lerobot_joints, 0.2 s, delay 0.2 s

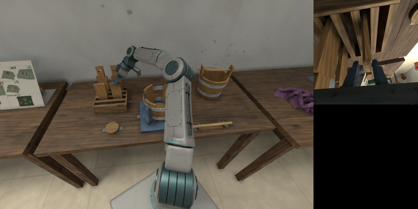R joints 41 58 57 66 -6 64 -67, 719 -21 180, 18 63 -76, -90 41 12, 27. Torso joints 463. Base. Camera -7 108 677, 60 -36 -71, -52 -85 0
{"j1.pos": 41.1, "j2.pos": 58.1, "j3.pos": 56.8, "j4.pos": 65.9, "j5.pos": -6.1, "j6.pos": 64.0, "j7.pos": -66.7, "grip.pos": 24, "t1.pos": 463.3, "forward.pos": 0.0, "left.pos": 0.0, "turn_left.pos": 0.0}

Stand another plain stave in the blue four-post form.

{"j1.pos": 41.0, "j2.pos": 58.3, "j3.pos": 56.7, "j4.pos": 66.1, "j5.pos": -6.1, "j6.pos": 63.7, "j7.pos": -66.7, "grip.pos": 24, "t1.pos": 463.3, "forward.pos": 0.0, "left.pos": 0.0, "turn_left.pos": 0.0}
